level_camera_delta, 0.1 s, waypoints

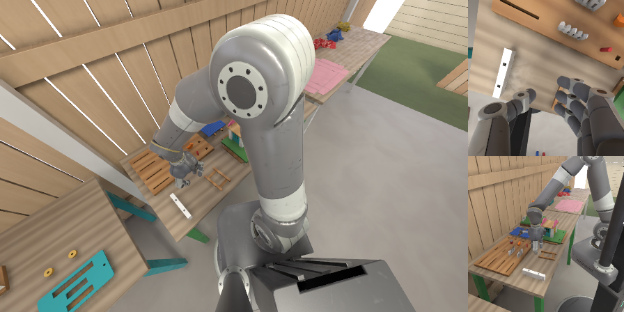R -204 672 315, 3 100 6, 42 -7 90, 37, tips 0 -31 176, 30 29 178, 0 29 179, -30 29 178. Base. Camera 812, 0 84 54, 100 0 0

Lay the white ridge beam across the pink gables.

R460529431500526500501t500500500i500500500m500500500r500501500 B500500500
